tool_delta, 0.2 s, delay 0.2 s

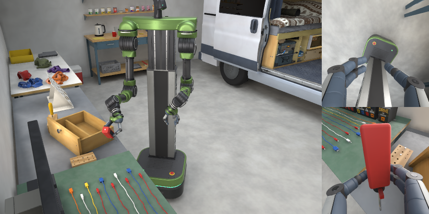R -332 880 1432, -26 66 -70, -95 -4 31, 34, tips 0 -22 142, 12 30 148, -12 30 148. L 71 938 1688, 1 98 20, -99 3 -10, 40, tips 0 29 146, 12 -28 147, -12 -28 147. Base. Camera 1045, 0 43 90, 100 1 0

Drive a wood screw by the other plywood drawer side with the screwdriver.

R580580532482543510485t500538477i500461483m500461483 L500500500500500500501t500500500i500500500m500500500 B500500500
